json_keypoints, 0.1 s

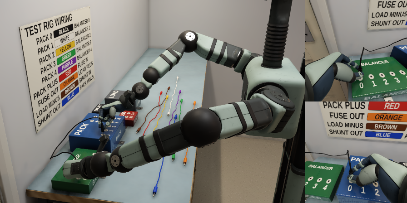R 648 66 111, 18 70 -69, 97 -25 -1, 3, tips 13 26 104, 14 46 106, 5 38 54, -9 35 48. L 649 305 77, 19 -70 -69, -97 -26 -1, 1, tips 12 -30 104, 13 -51 105, 5 -37 54, -8 -36 49. Base. Camera 257 1077 678, 17 -90 -40, -98 -19 1
{"right": {"points": [626.7, -18.0, 194.5, 636.9, 68.7, 111.3, 659.4, 62.8, 111.1], "thumb": [12.9, 25.8, 104.2], "index": [14.3, 45.8, 105.9], "middle": [5.5, 37.6, 54.2], "ring": [-8.9, 35.2, 48.1]}, "left": {"points": [625.3, 389.1, 159.4, 638.6, 302.7, 76.5, 658.8, 308.1, 76.8], "thumb": [12.5, -30.3, 104.4], "index": [13.1, -50.6, 105.1], "middle": [5.2, -36.9, 54.5], "ring": [-8.2, -35.8, 49.1]}, "base": [0.0, 0.0, 0.000]}

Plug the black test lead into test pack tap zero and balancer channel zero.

{"right": {"points": [626.2, -18.2, 191.9, 637.9, 68.0, 108.7, 657.3, 62.9, 108.6], "thumb": [13.5, 32.2, 102.5], "index": [15.2, 38.6, 103.6], "middle": [5.5, 37.6, 54.3], "ring": [-8.9, 35.1, 48.2]}, "left": {"points": [625.0, 389.3, 156.1, 638.8, 303.1, 73.3, 658.1, 308.2, 73.5], "thumb": [12.4, -36.3, 102.5], "index": [14.1, -45.0, 103.3], "middle": [5.1, -36.9, 55.2], "ring": [-8.2, -35.8, 49.2]}}
